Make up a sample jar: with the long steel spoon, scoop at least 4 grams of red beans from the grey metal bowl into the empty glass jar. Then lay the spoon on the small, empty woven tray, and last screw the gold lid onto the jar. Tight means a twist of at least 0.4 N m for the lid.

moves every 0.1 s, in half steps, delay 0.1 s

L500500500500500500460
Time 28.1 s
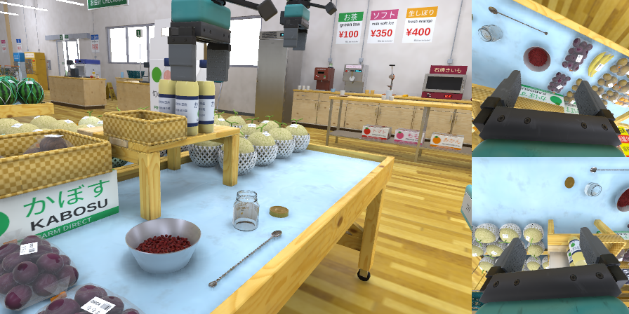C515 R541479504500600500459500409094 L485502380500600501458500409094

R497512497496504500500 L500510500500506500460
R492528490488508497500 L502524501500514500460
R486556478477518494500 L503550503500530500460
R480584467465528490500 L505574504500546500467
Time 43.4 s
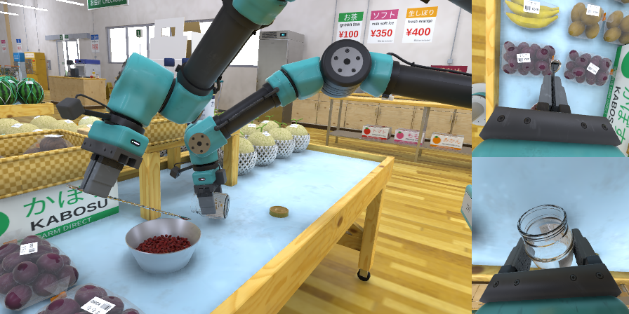C515 R488589453519598497519500598069 L443547368469587461421500562003

R552462493502528501500
R542472495504550500500
R530484501505572498500
R521492503506588496500
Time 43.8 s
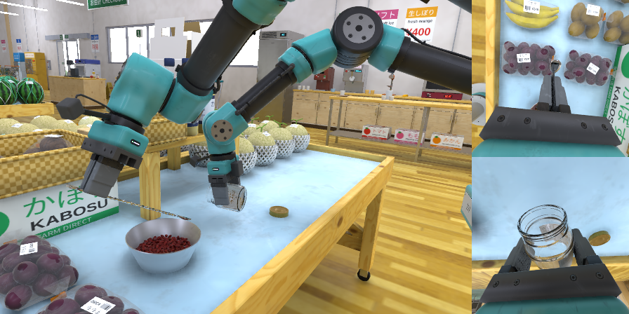C515 R498582452517598494545498589069 L443547368469587461421500562003

R514496502507594494500
R511494501507594494500
R507494499507596494500
R505494498505596494500
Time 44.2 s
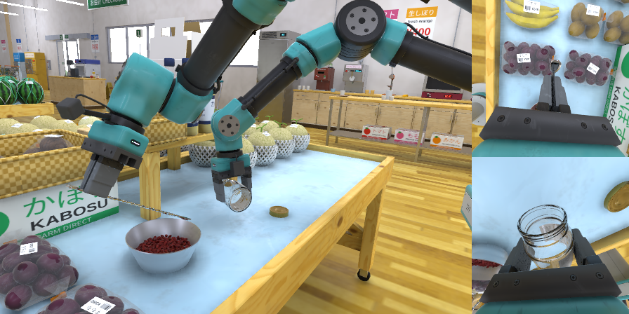C515 R501581452514598488592492539069 L443547368469587461421500562003

R503494497504596491500
R501494498503596488500
R498494495501598487500
R494494493501596487500
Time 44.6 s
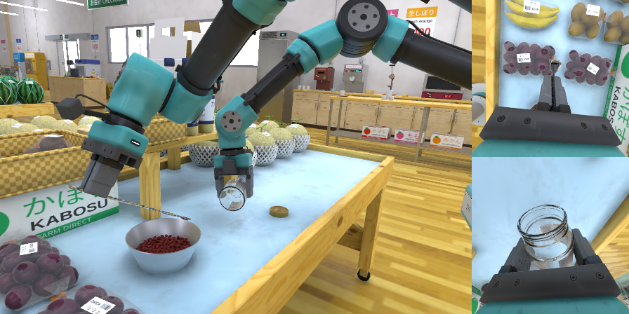C515 R502580451510598482593484468069 L443547368469587461421500562003

R491494491501594487500
R488494492500596487500
R487494490499596484500
R484494488497596483500
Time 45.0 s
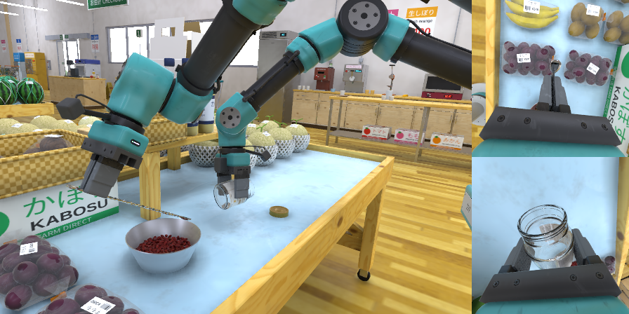C515 R500579450505597477547477415069 L443547368469587461421500562003

R480494486495594482500
R477494487494594480500
R476494485492594479500 L496498500
R473496483492594479500 L490494498497500501500
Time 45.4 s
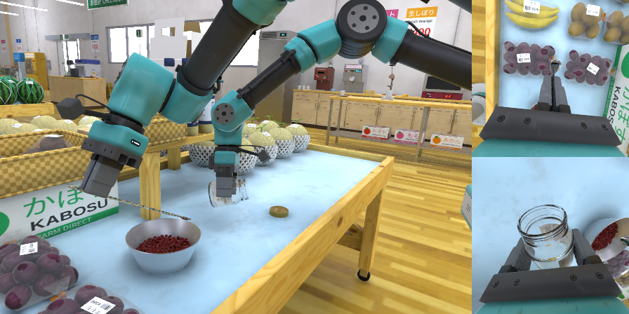C515 R495578447501596471476473407069 L443547368469587461421500562003

R469496481493594477500 L478490496494500504500
R467494480491592476500 L465486495492500507500
R465492480489592475500 L457482493489502510500
R462494478488592474500 L457480493489502510500
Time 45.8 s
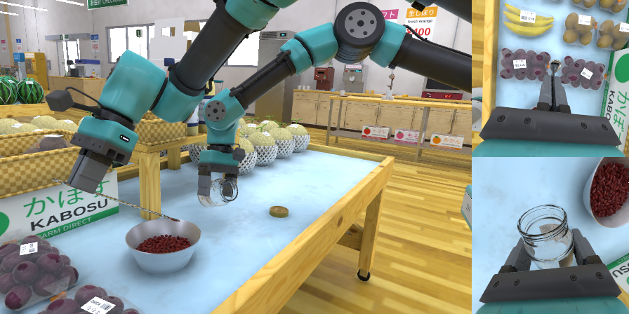C515 R488577443496594467418478447069 L437545367466583457421500562003

R458494476487592472500 L465484495492500507500
R456494475485590471500 L477490498494500504500
R458496472487576476500 L489494499
R462500467490562480500
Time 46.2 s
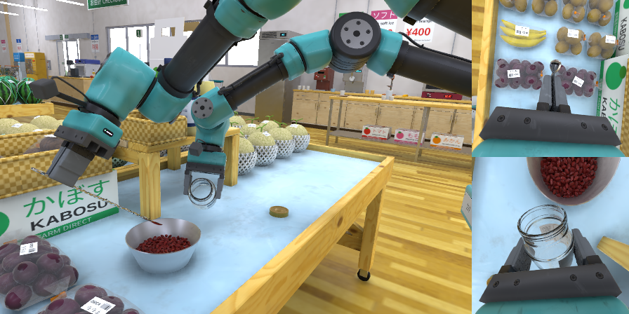C515 R479576437492592462401496512069 L431542366462579452422500562003

R470502464494538489500
R477504463497516497500
R486502469498504499500 L500500500
R492504479
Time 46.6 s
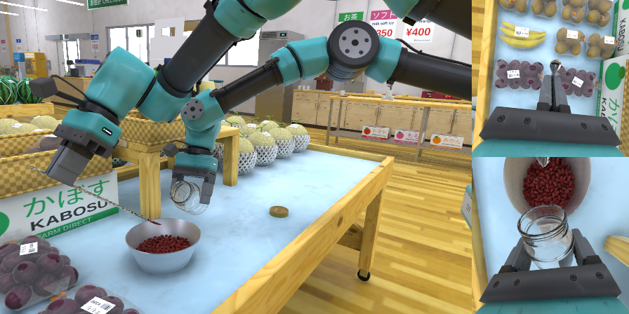C515 R473576429489591460406504535069 L431542366462579452422500562003

R495502491500500500500
hold
hold
hold
L503508503497500503500
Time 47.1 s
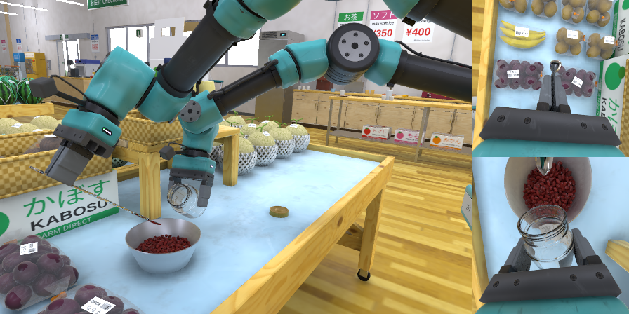C515 R473577428489591460407505535069 L431542366462579452422500562003

L506516507495500506500
L507530510492502507500
L508538510492502507500
L507546508494500504500
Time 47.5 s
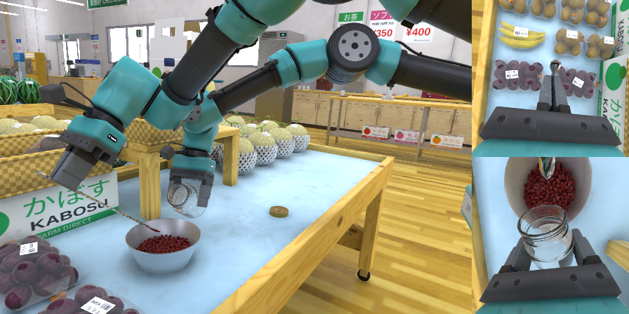C515 R473577428489591460406504535069 L431545367459576449422500562003

L505542504500500500500
L503544503503500497500
L505538504504500495500
L504536506507500494500
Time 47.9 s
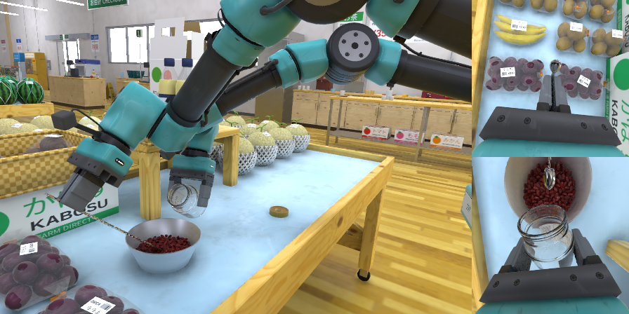C515 R473577428489591460406504535069 L433555368458575448422500562003

L504536506507500494500
L505536504510500492500
L504534506514500489500
L506534507514500489500
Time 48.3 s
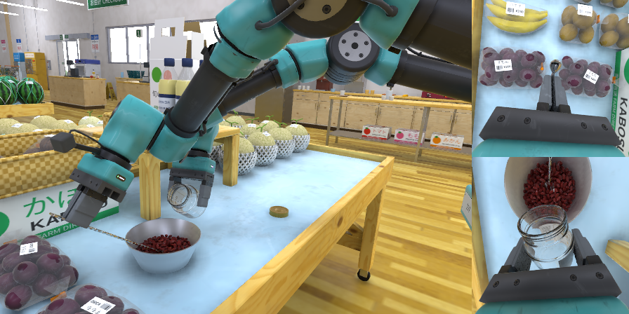C515 R473577428489591460406504535069 L434562370463580453422500563003

L506534507514500489500
L505532504515500487500
L505528504515500487500
L503524503514500489500
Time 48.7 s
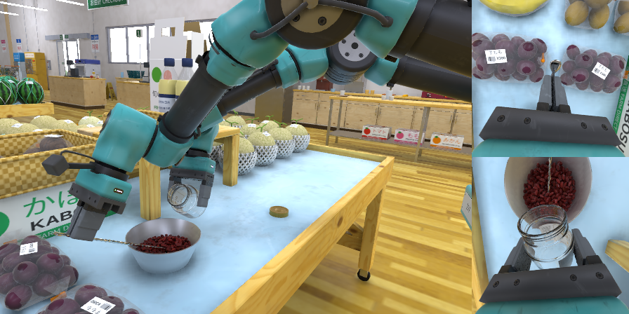C515 R473577428489591460406504535069 L435570371470588462422500563003

L501520503514500489500
L502518501515500487500
L500516500514500489500
L500516500514498489500
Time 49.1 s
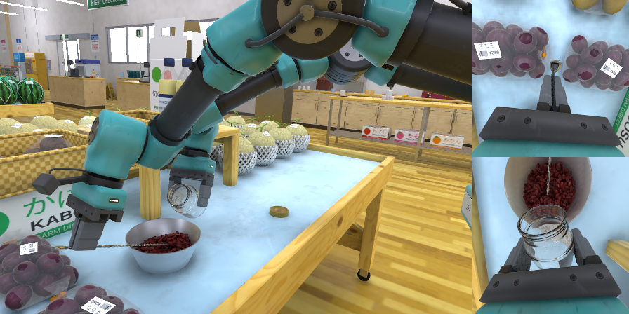C515 R473577428489591460406504535069 L435574371478593472422500563003

L500514500514498489500
L500512500513500491500
L502510501510500492500
L502506501508500493500
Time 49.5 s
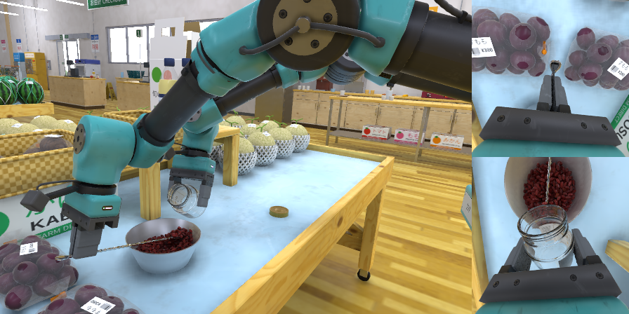C515 R473577428489591460406504535069 L435578371485597482422500562003

L498504499508500493500
L495500496510500493500
L493498492510500493500
L489496486507500494500
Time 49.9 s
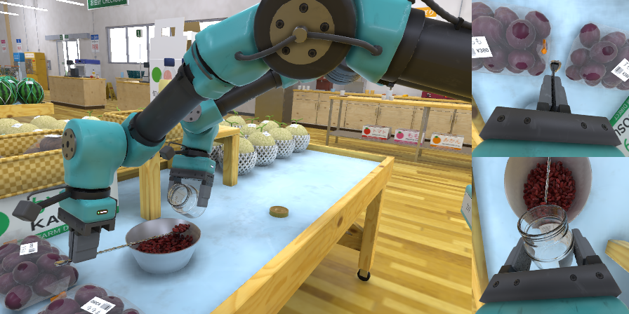C515 R473577428489591460406504535069 L435579371490599488422500562003

L487496481507500494500
L489492475507496494500
L493488472507492494500
L502482468504488495500
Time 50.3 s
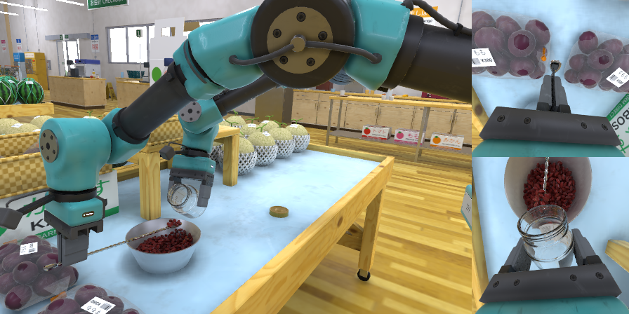C515 R473577428489591460406504535069 L432578367495600494421500561003

L508478464504484495500
L513474466506482496500
L519476473506484496500
L523474489503486497500
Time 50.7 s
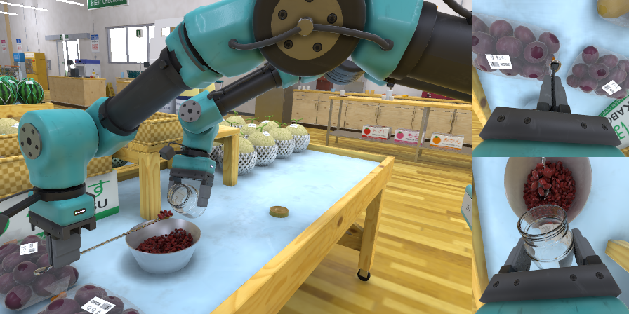C515 R473577428489591460406504535069 L434573360498600498415500552003

L524478505503490497500
L522482519501494498500
L520486529497496501500
L517488534
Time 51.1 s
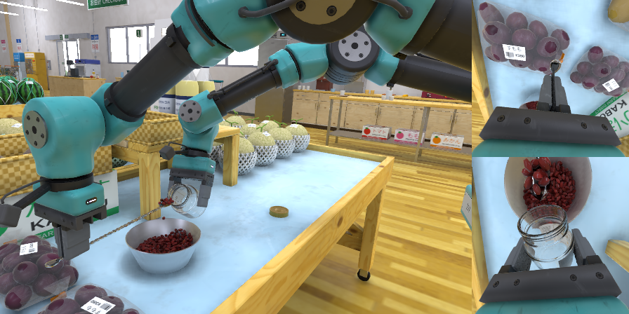C515 R473577428489591460406504535069 L439569360500600500411500545003

L514488533497500503500
L509490524495500502500
L506494516
L504498506
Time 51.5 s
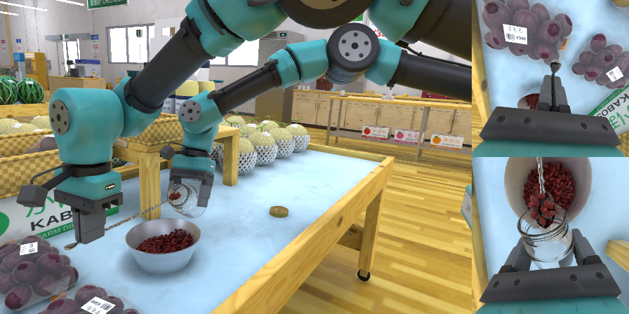C515 R473577428489591460406504535069 L442566367498600496410500544003

hold
hold
hold
L502490505494500504500
